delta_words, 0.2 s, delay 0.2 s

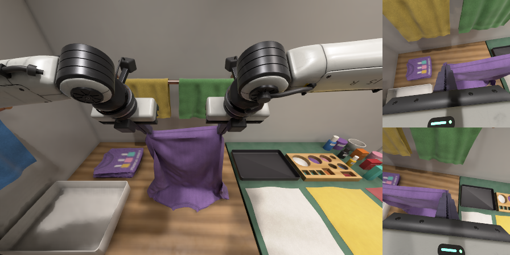R 100 251 345, 1 81 59, 100 0 0, 3. L -145 252 346, 0 80 60, 100 0 0, 3. Base. Head 0 35. Camera 1359, 0 57 82, 100 0 0

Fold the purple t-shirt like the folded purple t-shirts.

R right 1 down 43 away 25 tipaway 1 open 1 L down 42 away 25 tipaway 1 close 2 B500500500
